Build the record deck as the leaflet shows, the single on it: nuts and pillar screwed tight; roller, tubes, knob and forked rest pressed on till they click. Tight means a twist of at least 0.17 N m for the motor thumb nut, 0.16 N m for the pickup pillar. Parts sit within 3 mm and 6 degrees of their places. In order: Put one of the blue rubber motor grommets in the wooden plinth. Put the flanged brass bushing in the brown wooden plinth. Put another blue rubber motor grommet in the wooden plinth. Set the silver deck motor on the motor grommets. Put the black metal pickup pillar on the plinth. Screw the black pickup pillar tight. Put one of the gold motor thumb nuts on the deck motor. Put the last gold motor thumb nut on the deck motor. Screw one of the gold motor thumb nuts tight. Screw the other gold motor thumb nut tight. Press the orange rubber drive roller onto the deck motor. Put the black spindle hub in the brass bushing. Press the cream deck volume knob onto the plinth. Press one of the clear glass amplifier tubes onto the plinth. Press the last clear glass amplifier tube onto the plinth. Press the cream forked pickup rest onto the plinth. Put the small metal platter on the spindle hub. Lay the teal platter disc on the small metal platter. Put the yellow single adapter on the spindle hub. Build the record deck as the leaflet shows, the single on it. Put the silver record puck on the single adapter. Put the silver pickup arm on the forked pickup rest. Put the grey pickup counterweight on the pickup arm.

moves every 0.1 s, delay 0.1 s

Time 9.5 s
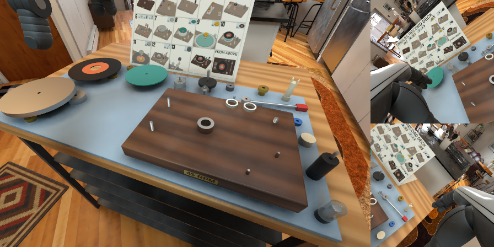C544 R574489296500600500507500600096t515488623i521606624m504606625e615492243 L473505297501600500492500400096t515512623i521394624m504394625e403485271 E505544

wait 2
R500501500 L500501500
Re502499498 Le499498499
Re502497497 Le498496499
R500500500e503496497 L500500500e498495499
Re503496496 Le497495499
Re503495495 Le497494498
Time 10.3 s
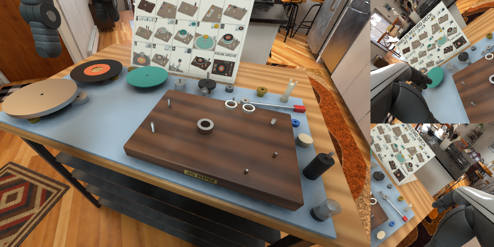C544 R574492298500600500507500600096t515488623i521606624m504606625e616494243 L473508299501600500492500400096t515512623i521394624m504394625e403487272 E505544

Re504494494 Le497493497
R500501500e504493494 Le496492497
Re505492493 Le496491497
Re505491493 Le496490497
Re505491492 Le496489496
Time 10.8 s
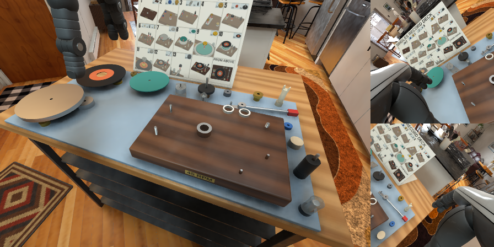C544 R574500303500600500507500600096t515488623i521606624m504606625e619497244 L473516303501600500492500400096t515512623i521394624m504394625e401490275 E505544

Re504490491 L500501500e496489496
Re504489491 Le496489496
Re504489491 Le496488496
Re504489492 Le497488496
Re504489492 Le497488496
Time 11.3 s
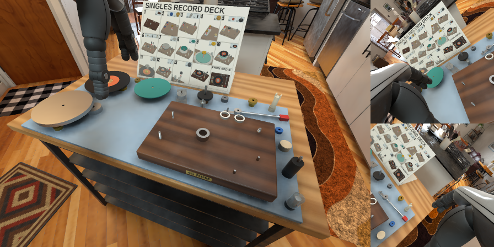C544 R575511308500600500507500600096t515488623i521606624m504606625e621502246 L474526309501600500492500400096t515512623i521394624m504394625e400494279 E505544

Re504488492 L500501501e497488496
Re503487491 Le498487496
Re503488492 Le498488497
Re503488492 Le498488497
Re503487492 Le498487496
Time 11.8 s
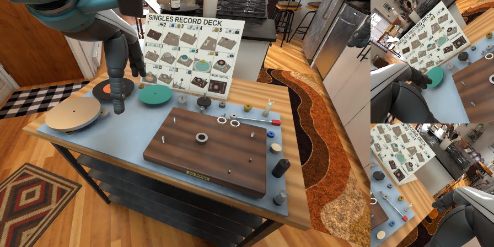C544 R575522314500600500507500600096t515488623i521606624m504606625e623507247 L474538315501600499492500400096t515512623i521394624m504394625e399498283 E505544

Re502487492 Le498487496
R500500500e502488493 Le499489497
Re502488494 L500500500e499490498
Re502487493 Le499488497
Re502487493 Le499488497
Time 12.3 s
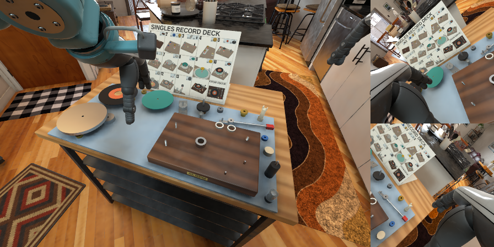C544 R576533320500600500507500600096t515488623i521606624m504606625e625510249 L475549320501600499492500400096t515512623i521394624m504394625e399503286 E505544

Re501487494 Le500489498
R500500500e501487495 L500500500e500489498
Re501487495 Le500488498
Re501485494 Le500487498
Re501484494 L500499500e501487498
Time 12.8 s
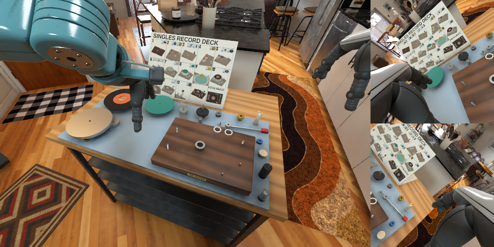C544 R576544325500600500507500600096t515488623i521606624m504606625e626514251 L475560325501600500493500400096t515512623i521394624m504394625e400507290 E505544

R500500500e501486495 Le501488498
Re500489496 Le501491499
Re500491497 Le500493499
R500499500e500492497 Le500493499
Re500493498 Le500494499
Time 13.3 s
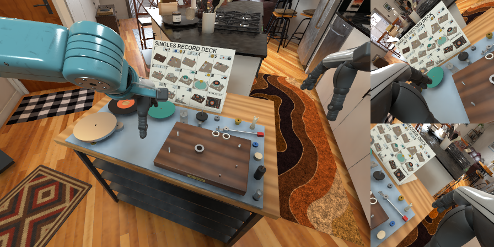C544 R576553328500600500507500600096t515488623i521606624m504606625e626517252 L475568329501600499493499400096t515512623i521394624m504394625e401511293 E505544

Re500494498 L500499499e500495500
R501499500 Le501497500
L500499500
hold
hold
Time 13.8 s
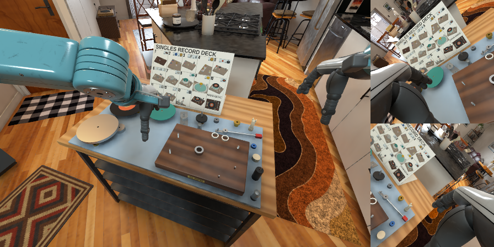C544 R577556329500600500507500600096t515488623i521606624m504606625e626518253 L476572330501600499493500400096t515512623i521394624m504394625e401513294 E505544

hold
hold
B502504497
L500500500 B506514490
B512526482
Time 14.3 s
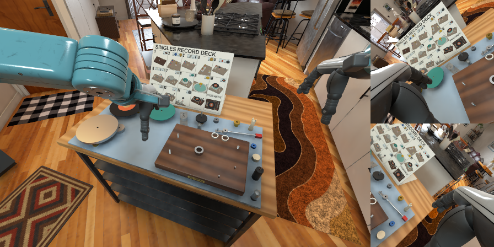C544 R577556329500600500507500600096t515488623i521606624m504606625e626518253 L475571330501600500493500400096t515512623i521394624m504394625e400513295 E505544

B517536474
B521545468
B524551463
B526554461
B527554461
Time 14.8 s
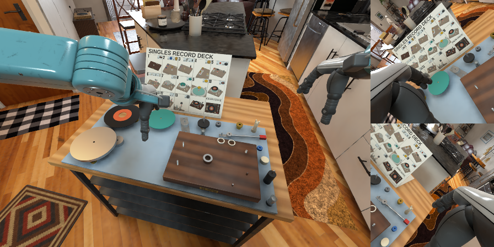C544 R577556329500600500507500600096t515488623i521606624m504606625e626518253 L475572330501600500493500400096t515512623i521394624m504394625e401513294 E505544

B526552462
B523547466
B519539471
B514530478
B508519486
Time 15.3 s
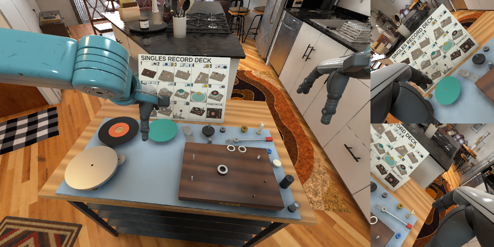C545 R577556329500600500507500600096t515488623i521606624m504606625e627518253 L476572330501600499493499400096t515512623i521394624m504394625e401513294 E505544

hold
hold
hold
hold
hold
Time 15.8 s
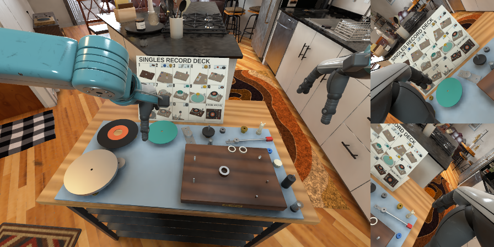C544 R577556329500600500507500600096t515488623i521606624m504606625e626518253 L475572330501600500493500400096t515512623i521394624m504394625e401513294 E505544

hold
hold
E498500
E481503
E454509
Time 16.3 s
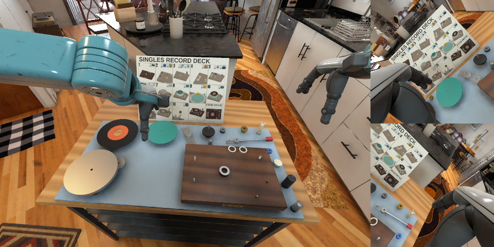C545 R575556331500600500505500600096t515488623i521606624m504606625e626518256 L473572329501600500495500400096t515512623i521394624m504394625e400513292 E503545

E428514
E420515
E434512
hold
hold
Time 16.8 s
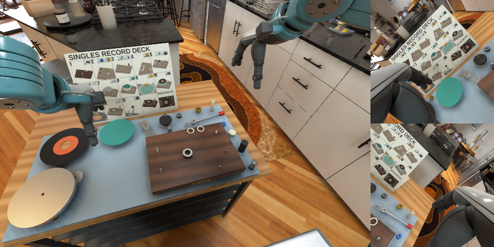C548 R535555352500600500471500596096t515488623i521606624m504606625e609517299 L440570316501600500529500404096t515512623i521394624m504394625e384512255 E483548

hold
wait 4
Rm500499500
Ri498500500m500488501
Ri496500500m500457488
Ri495500500m501443464
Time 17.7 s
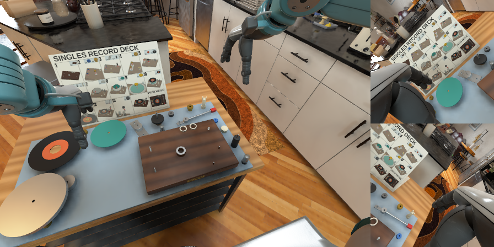C549 R533554352500600500469500595096t515488623i521606624m504603626e608517301 L439570315501600500531500405096t515512623i521394624m504394625e383512253 E482549

Rm502458455
Ri498500500m502482467
hold
Rm500498493
Rm500499495
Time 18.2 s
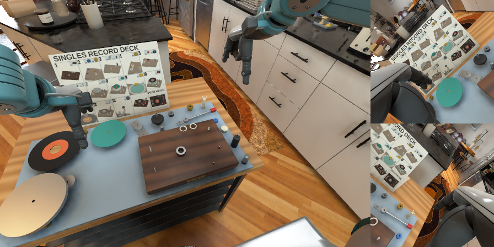C549 R533554352500600500469500595072t515488623i516605624m506544578e608517301 L439570315501600500531500405096t515512623i521394624m504394625e383512253 E482549

R500501502500498500500t500505501i500495501 L500501498500503500500
R500504506500493500500t500510501i500490501m500500499 L500503495500508500500
R501508510500488500500t500512501i500488501 L500505492500513500500
R501512513500485500500t500511499i500487495 L499506489500516500500
R501515515500484500500t500511494i500487488 L499507488500518500500
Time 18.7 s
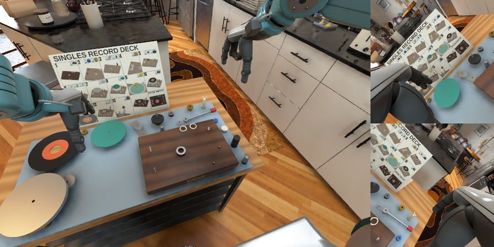C549 R533557356500600500457500590054t515499624i516593625m506543574e608519301 L439572312501600500518500402096t515512623i521394624m504394625e379514248 E482549

R500518515500484500500t500512486i500487483 L499507488500518500500
R500520515500483500500t501511484i501490488 L499507489500518500500
R501523515500483500500t500509488i501490494 L499508489500519500500
R501527515500483501500t501510495i501497499 L500509488500519500500
R500532515500483501500t500505499i500499500 L500509488500518500500e493504484
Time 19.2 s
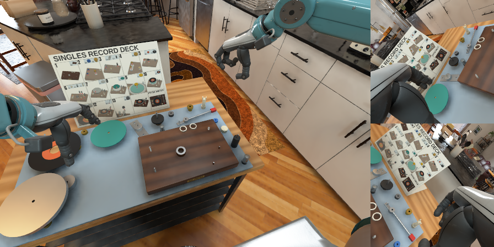C549 R533568364500600500432500573026t516517607i517573608m506543574e607525303 L438576306500600500483500401096t515512623i521394624m504394625e373520239 E482549

R500537515500484500500t500503499i501494499m500500499e492511509 L499510488499518500500e492504486
R501542514501484500500t500498500i500498500m500501500e490513510 L499510489499518500500
R501545513501485500500t500502499i500499500m500501500 L499511488500518500500
R501548511500487500500t501505498i501495498m500500499 L499512488500519500500
R500548509500490500500t500501500i500501500m500499500 L500514488500519500500
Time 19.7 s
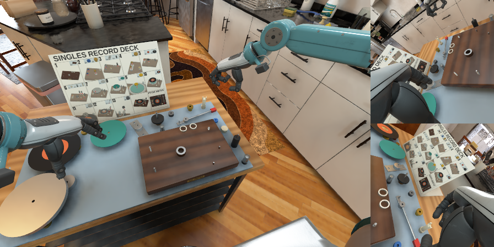C549 R533589371500600500413500550020t516522606i517570607m506544574e601533309 L438581299500600500451500413096t515512623i521394624m504394625e370523232 E482549

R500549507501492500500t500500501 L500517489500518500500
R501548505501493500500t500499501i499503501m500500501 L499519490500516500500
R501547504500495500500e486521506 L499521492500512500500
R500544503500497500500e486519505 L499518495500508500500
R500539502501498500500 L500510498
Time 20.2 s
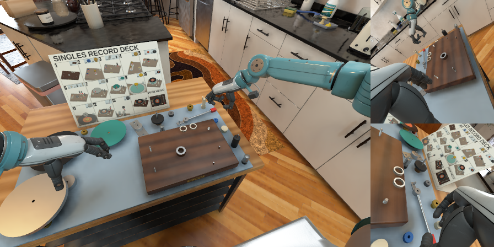C549 R533615375500600499408500539019t517523607i517571607m506544575e594546312 L438591294500600501428500430096t515512623i521394624m504394625e369528229 E482549

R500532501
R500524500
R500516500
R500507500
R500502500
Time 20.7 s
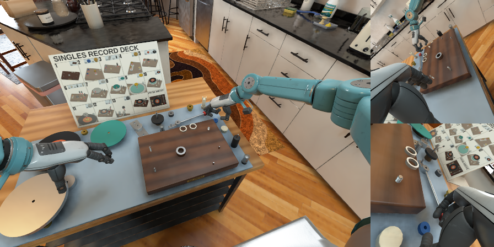C549 R533629375500600500407500537019t517523607i517571607m506544575e591553313 L438592294500600500427500431096t515512623i521394624m504394625e369529229 E482549

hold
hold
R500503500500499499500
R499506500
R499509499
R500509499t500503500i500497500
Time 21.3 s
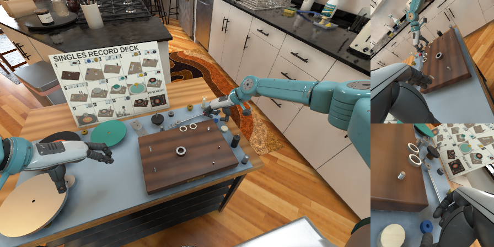C549 R533631375500600500407500537019t517523607i517571607m506544575e589554313 L438592294500600500427500431096t515512623i521394624m504394625e369529229 E482549

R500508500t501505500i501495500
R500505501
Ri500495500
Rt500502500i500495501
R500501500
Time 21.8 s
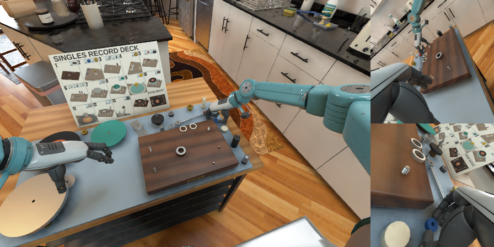C549 R533634375500600500407500537011t518528607i518565607m506544575e589555313 L438592294500600500427500431096t515512623i521394624m504394625e369528229 E482549

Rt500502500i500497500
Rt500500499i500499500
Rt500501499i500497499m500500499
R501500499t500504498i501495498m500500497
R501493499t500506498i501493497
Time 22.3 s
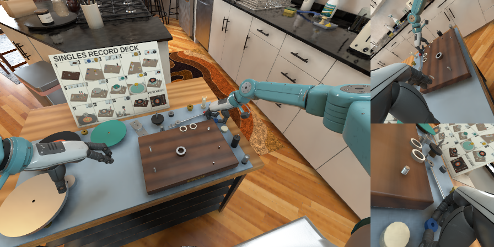C549 R533634375500600500407500537009t517529606i518562608m506543574e589555313 L438592294500600500427500431096t515512623i521394624m504394625e369529229 E482549

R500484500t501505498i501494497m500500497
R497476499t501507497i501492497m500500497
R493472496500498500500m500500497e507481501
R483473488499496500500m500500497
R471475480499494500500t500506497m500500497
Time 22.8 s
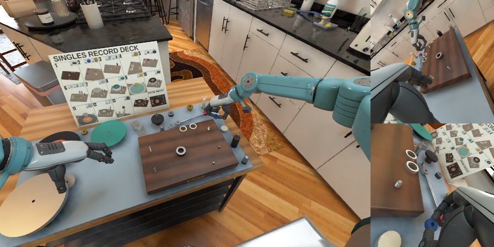C549 R531623373500600500406500535007t518531606i518561608m506544569e592548313 L438592294500600500427500431096t515512623i521394624m504394625e369528229 E482549

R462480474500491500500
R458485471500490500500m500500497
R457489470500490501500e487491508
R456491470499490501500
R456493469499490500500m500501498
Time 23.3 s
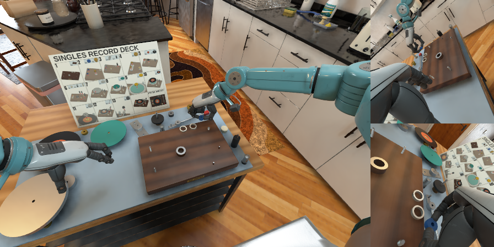C549 R510614359500600500402500519006t518531607i518561608m506544565e587543316 L438592294500600500427500431096t515512623i521394624m504394625e369529229 E482549

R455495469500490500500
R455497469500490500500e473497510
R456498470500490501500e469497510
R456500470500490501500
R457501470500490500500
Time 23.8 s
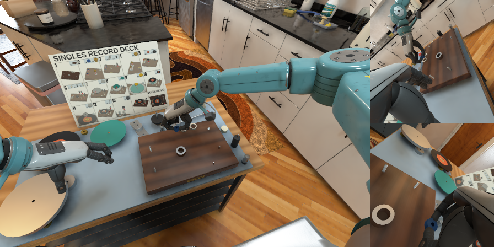C549 R486612342500600500400500500007t518531607i518561608m506545563e572541321 L438592294500600500427500431096t515512623i521394624m504394625e369528229 E482549

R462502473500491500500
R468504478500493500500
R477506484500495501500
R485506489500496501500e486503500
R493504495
